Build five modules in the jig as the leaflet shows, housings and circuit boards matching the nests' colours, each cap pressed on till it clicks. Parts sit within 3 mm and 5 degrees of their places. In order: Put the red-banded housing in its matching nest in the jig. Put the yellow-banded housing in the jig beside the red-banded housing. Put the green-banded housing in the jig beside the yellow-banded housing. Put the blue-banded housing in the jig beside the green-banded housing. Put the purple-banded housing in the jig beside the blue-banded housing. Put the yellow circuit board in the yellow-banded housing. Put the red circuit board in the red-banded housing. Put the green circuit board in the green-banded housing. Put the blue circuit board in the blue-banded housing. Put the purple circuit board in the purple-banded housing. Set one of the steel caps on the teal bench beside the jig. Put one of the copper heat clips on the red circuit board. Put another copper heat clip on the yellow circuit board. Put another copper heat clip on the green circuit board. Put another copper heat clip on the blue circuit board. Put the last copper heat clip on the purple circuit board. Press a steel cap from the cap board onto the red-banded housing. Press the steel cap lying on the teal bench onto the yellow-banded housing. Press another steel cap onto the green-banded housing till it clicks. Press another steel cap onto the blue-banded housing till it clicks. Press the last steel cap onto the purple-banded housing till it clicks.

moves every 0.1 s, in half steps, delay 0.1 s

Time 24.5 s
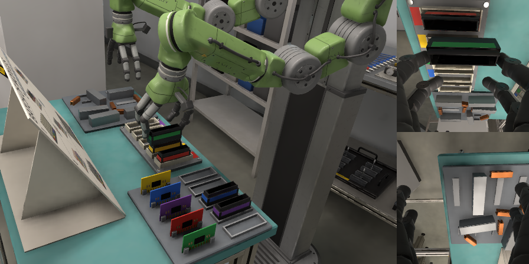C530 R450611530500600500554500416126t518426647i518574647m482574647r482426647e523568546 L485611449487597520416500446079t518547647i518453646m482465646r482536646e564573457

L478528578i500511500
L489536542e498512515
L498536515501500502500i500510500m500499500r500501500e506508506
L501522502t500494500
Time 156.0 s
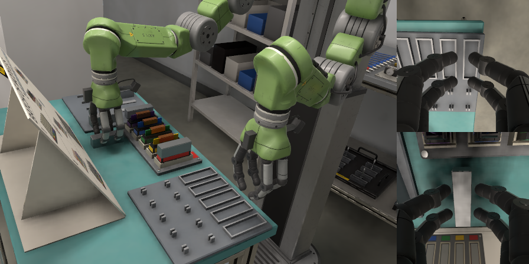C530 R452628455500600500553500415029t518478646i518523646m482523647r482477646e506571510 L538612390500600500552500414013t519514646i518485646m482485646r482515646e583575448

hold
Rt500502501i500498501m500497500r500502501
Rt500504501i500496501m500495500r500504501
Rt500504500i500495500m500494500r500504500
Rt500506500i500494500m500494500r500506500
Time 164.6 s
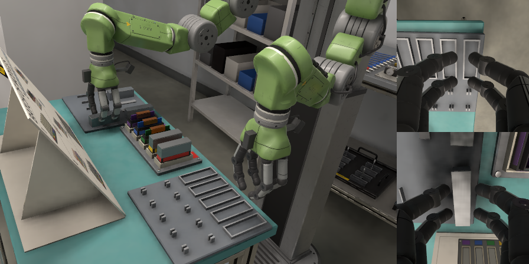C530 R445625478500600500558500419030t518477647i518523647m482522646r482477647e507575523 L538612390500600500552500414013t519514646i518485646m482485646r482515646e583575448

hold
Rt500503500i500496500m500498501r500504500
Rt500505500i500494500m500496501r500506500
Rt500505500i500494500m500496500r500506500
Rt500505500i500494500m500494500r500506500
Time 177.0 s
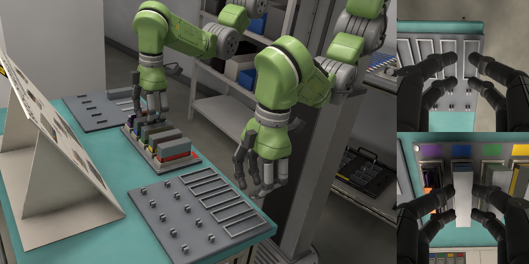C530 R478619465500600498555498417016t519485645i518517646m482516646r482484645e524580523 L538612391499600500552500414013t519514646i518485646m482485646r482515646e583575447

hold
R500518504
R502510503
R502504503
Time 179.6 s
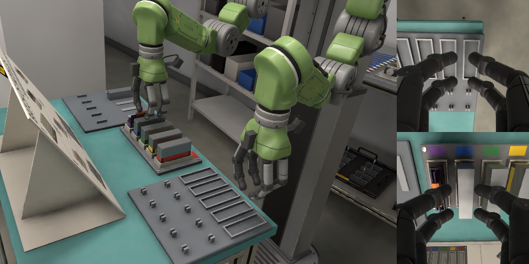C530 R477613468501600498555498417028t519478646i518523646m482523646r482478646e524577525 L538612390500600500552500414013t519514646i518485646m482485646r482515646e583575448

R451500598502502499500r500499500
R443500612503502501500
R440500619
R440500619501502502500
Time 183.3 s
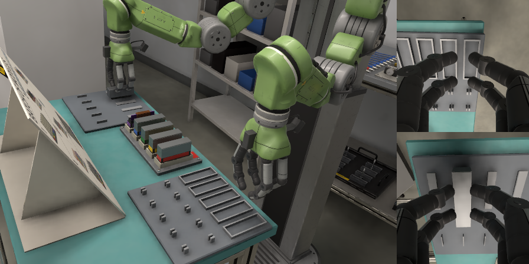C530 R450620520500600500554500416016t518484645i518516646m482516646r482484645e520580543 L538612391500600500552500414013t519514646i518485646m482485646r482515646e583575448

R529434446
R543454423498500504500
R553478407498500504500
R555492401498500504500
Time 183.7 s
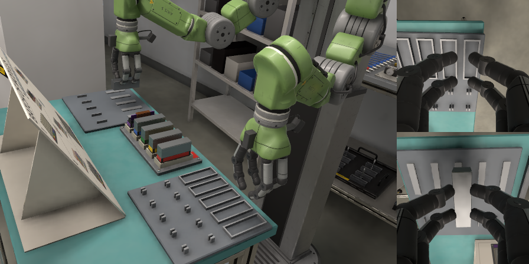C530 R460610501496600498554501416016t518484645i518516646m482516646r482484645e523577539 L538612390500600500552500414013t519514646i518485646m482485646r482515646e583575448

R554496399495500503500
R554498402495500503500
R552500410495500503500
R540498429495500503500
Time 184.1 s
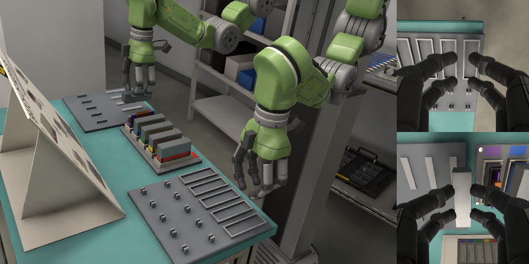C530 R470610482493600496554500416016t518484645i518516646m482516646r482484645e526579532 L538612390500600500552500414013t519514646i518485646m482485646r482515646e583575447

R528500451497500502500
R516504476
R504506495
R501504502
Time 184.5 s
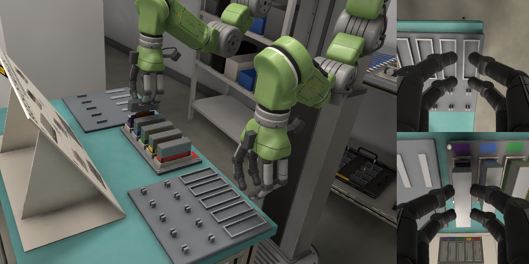C530 R473611475492600495554500416016t518484645i518516646m482516646r482484645e526580530 L538612390500600500552500414013t519514646i518485646m482485646r482515646e583575448

hold
hold
R501510502
R501522502
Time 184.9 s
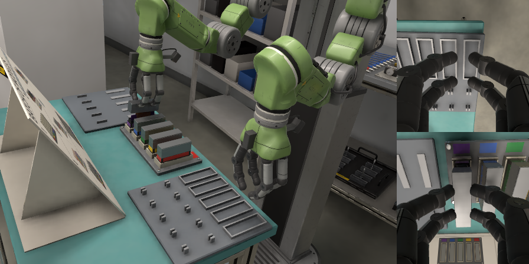C530 R474612475493600495554500416016t518484645i518516646m482516646r482484645e526581530 L538612390500600500552500414013t519514646i518485646m482485646r482515646e583575448

R501522502
R500516504e502504503
R499510503e501500502
R498508501499500498500e496498498
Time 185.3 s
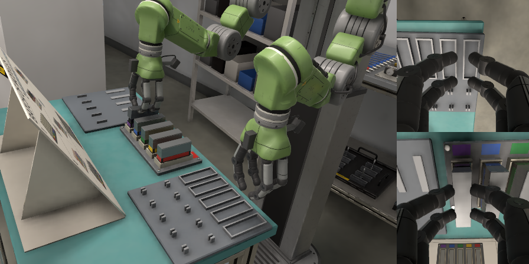C530 R473616475493600495554500416016t518484645i518516646m482516646r482484645e527583530 L538612390500600500552500414013t519514646i518485646m482485646r482515646e583575448

R497508499503500493500e488494489
R496508498506500491500e482488483
R497510499506500491500
R500514500503500493500
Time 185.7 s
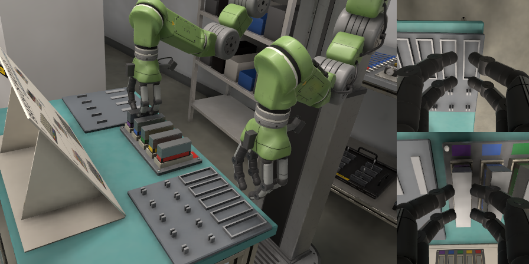C530 R473618474498600499554500416016t518484645i518516645m482516645r482484645e524581528 L538612390500600500552500414013t519514646i518485646m482485646r482515646e583575448

R501518502502500496500
R502522503
R502522503
hold
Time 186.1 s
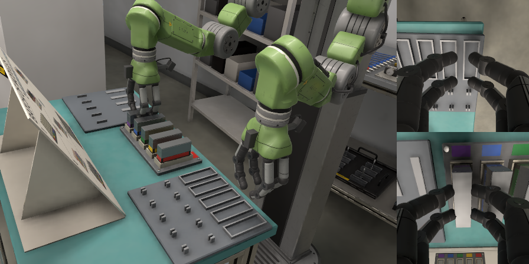C530 R473619474499600499554500416016t518484645i518516645m482516645r482484645e523581527 L539612391499600500552500414013t519514646i518485646m482485646r482515646e583575447

R502514503
R502506503
R502502503
R502500503
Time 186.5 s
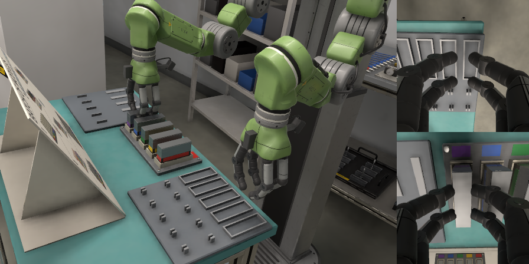C530 R473619474500600500554500416016t518484645i518516645m482516645r482484645e523580527 L538612390500600500552500414013t519514646i518485646m482485646r482515646e583575447

R502500503
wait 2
Rt500523489i500466481m500467482r500533482
Rt500508497i500487496m500488496r500512496
Rt500499500i500500501m500500501r500500501
Rt500499500i500501500m500501500r500499500
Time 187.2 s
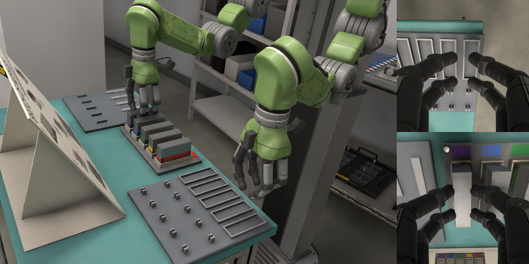C530 R473618474500600500554500416020t518482646i518517647m482517646r482482646e523580527 L538612390500600500552500414013t519514646i518485646m482485646r482515646e583575448

Rt500499499i500501499m500501499r500499499
Rt500499499i500502499m500502499r500499499
R501500502t500498500
Rr500499500
R501496502t500499500
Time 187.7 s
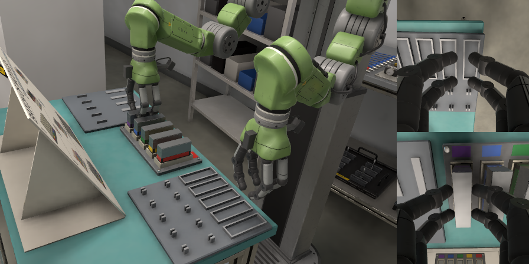C530 R473619475500600500554500416023t518480645i518519645m482519645r482481645e523580527 L538612390500600500552500414013t519514646i518485646m482485646r482515646e583575448

R501478502t500501500
R500462504
R496466519t500500501i500502501m500502501r500499501
R490478540t500498501i500503501m500503501r500498501
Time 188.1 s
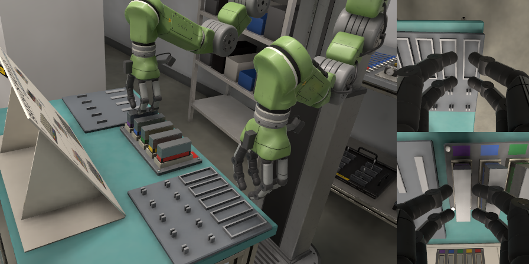C530 R472614475500600500554500416023t518481645i518520646m482520645r482480645e523577528 L538612390500600500552500414013t519514646i518485646m482485646r482515646e583575448

R478490573t500497501r500498501
R468498603r500498500
R463500621
R463500621r500499500
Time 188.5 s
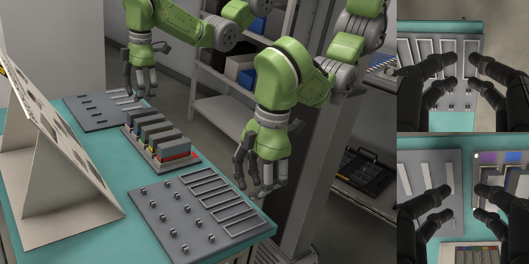C530 R467612493500600499554499416028t518478646i518522646m482522646r482478646e525577537 L538612390500600500552500414013t519514646i518485646m482485646r482515646e583575448

R468500603
R477500579
R487500546
R495498518
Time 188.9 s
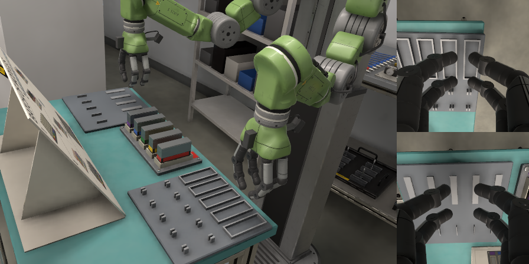C530 R460612513500600499554499416029t518478646i518522646m482522646r482477646e526576543 L538612391500600500552500414013t519514646i518485646m482485646r482515646e583575448

R499500506m500501500
hold
hold
hold
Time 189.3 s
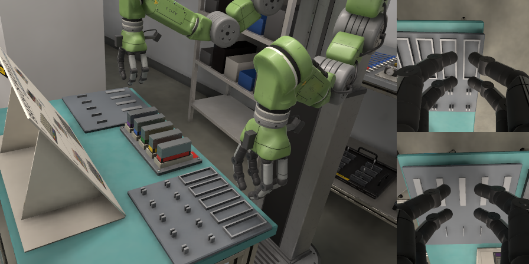C530 R460612514500600500554500416029t518478646i518522646m482523646r482477646e526576543 L538612390500600500552500414013t519514646i518485646m482485646r482515646e583575448

Ri500501500
hold
hold
hold
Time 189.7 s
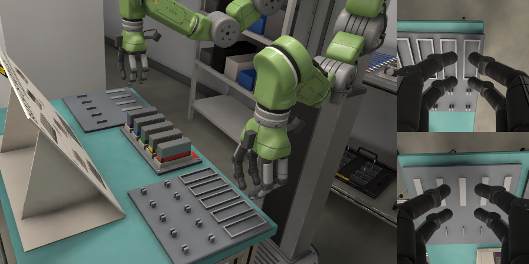C530 R460612514500600500554500416029t518478646i518523646m482523646r482477646e526576543 L538612391500600500552500414013t519514646i518485646m482485646r482515646e583575448

hold
hold
hold
hold
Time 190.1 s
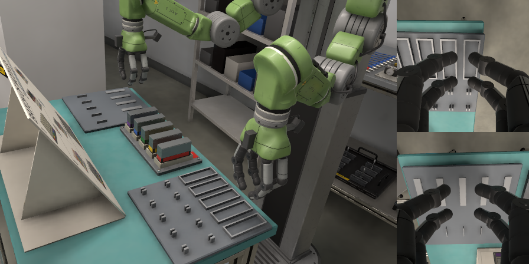C530 R460612514500600500554500416029t518478646i518523646m482523646r482477646e526576543 L538612390500600500552500414013t519514646i518485646m482485646r482515646e583575448

done
